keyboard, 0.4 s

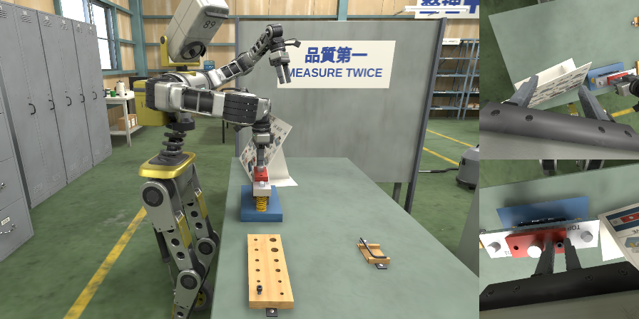R 76 354 1079, 0 100 0, -9 0 100, 18. L 199 71 1370, 26 96 -14, -46 -1 -89, 74. Base. Camera 509, 0 30 95, 100 0 0

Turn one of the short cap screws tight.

R> q30
